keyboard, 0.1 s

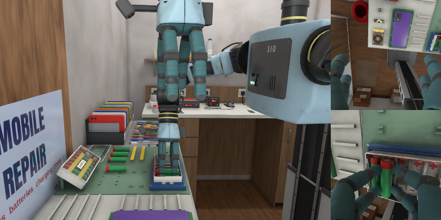R 11 308 650, 0 94 -34, -7 34 94, 12, tips 19 -12 131, 19 16 131, -19 14 131, -19 -14 131. L 20 37 371, 0 100 0, -12 0 99, 112, tips 19 66 131, 19 -66 131, -19 -66 131, -19 66 131. Base. Camera 351, 0 20 98, 100 -1 0

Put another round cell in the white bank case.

R> x12 thumb 0 -4 1 index 0 8 3 middle 0 7 2 ring 0 -6 2
